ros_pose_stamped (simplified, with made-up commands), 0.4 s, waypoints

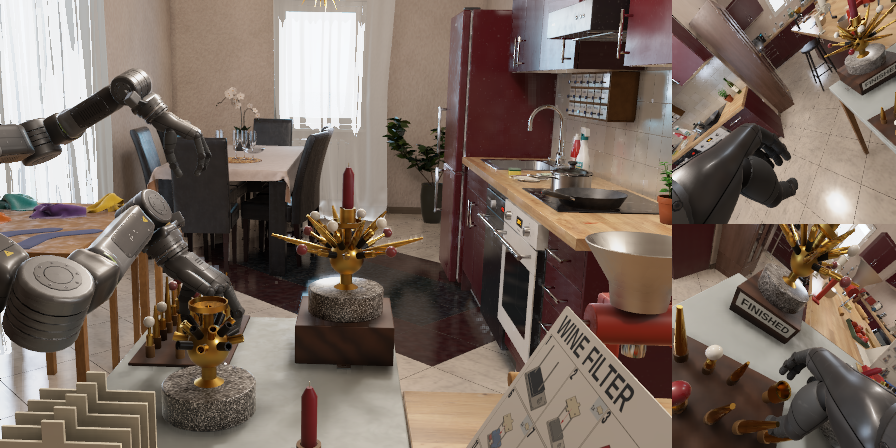R 494 -113 968, 0 0 -100, 92 -40 1, 61, tips 15 9 125, 24 84 125, 6 85 125, -10 40 66, -21 39 60. L 490 334 1183, 9 -2 -100, -98 18 -9, 26, tips 15 -26 125, 21 -67 125, 4 -67 125, -12 -67 122, -28 -70 109. Base. Camera 397 -1275 1391, 26 94 -20, 96 -26 2
right_pose: {position: {x: 0.4940, y: -0.1132, z: 0.9680}, orientation: {x: 0.837, y: 0.546, z: 0.001, w: 0.003}}
right_gripper: {position: 0.0605}
right_thumb: {thumb_x: 0.0151, thumb_y: 0.0089, thumb_z: 0.1245}
right_index: {index_x: 0.0239, index_y: 0.0842, index_z: 0.1254}
right_middle: {middle_x: 0.0061, middle_y: 0.0846, middle_z: 0.1253}
right_ring: {ring_x: -0.0100, ring_y: 0.0400, ring_z: 0.0659}
right_little: {little_x: -0.0213, little_y: 0.0388, little_z: 0.0597}
left_pose: {position: {x: 0.4901, y: 0.3341, z: 1.1829}, orientation: {x: -0.641, y: 0.766, z: -0.036, w: 0.029}}
left_gripper: {position: 0.0258}
left_thumb: {thumb_x: 0.0152, thumb_y: -0.0265, thumb_z: 0.1245}
left_index: {index_x: 0.0209, index_y: -0.0672, index_z: 0.1254}
left_middle: {middle_x: 0.0039, middle_y: -0.0673, middle_z: 0.1249}
left_ring: {ring_x: -0.0124, ring_y: -0.0674, ring_z: 0.1217}
left_little: {little_x: -0.0276, little_y: -0.0697, little_z: 0.1092}
base: {forward: 0.0000, left: 0.0000, turn_left: 0.000}

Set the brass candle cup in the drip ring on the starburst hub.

right_pose: {position: {x: 0.4959, y: -0.1129, z: 0.9680}, orientation: {x: 0.840, y: 0.543, z: -0.002, w: -0.003}}
right_gripper: {position: 0.0508}
right_thumb: {thumb_x: 0.0151, thumb_y: 0.0139, thumb_z: 0.1245}
right_index: {index_x: 0.0239, index_y: 0.0790, index_z: 0.1254}
right_middle: {middle_x: 0.0061, middle_y: 0.0793, middle_z: 0.1253}
right_ring: {ring_x: -0.0101, ring_y: 0.0400, ring_z: 0.0657}
right_little: {little_x: -0.0209, little_y: 0.0388, little_z: 0.0598}
left_pose: {position: {x: 0.4903, y: 0.3340, z: 1.1829}, orientation: {x: -0.641, y: 0.766, z: -0.036, w: 0.029}}
left_gripper: {position: 0.0255}
left_thumb: {thumb_x: 0.0152, thumb_y: -0.0265, thumb_z: 0.1246}
left_index: {index_x: 0.0209, index_y: -0.0671, index_z: 0.1247}
left_middle: {middle_x: 0.0032, middle_y: -0.0673, middle_z: 0.1254}
left_ring: {ring_x: -0.0124, ring_y: -0.0673, ring_z: 0.1217}
left_little: {little_x: -0.0275, little_y: -0.0696, little_z: 0.1092}
base: {forward: -0.0001, left: 0.0001, turn_left: 0.000}
